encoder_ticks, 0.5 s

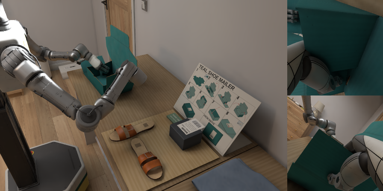R joints 33 50 -21 103 117 -73 -57, 561 -166 130, -5 50 -87, -8 86 50, 9, tips 17 38 133, 24 62 133, 6 65 133, -11 65 131. L joints 15 44 -38 126 30 -49 -42, 584 163 32, 71 4 -70, -6 100 0, 0, tips 17 -42 133, 24 -56 135, 6 -54 135, -11 -52 131. Torso joints 702. Base. Camera 163 -1292 857, 37 73 -57, 89 -45 0
2422,2612,1809,3224,3382,1221,1394,9,17,38,133,24,62,133,6,65,133,-11,65,131,2219,2545,1616,3477,2389,1495,1565,0,17,-42,133,24,-56,135,6,-54,135,-11,-52,131,702,0,0,2048

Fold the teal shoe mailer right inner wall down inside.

2387,2634,1940,3053,3541,1072,1264,31,14,26,133,24,77,134,6,78,135,-11,79,131,2192,2526,1616,3462,2341,1534,1545,0,19,-60,126,22,-43,130,6,-49,132,-11,-50,130,701,0,0,2048
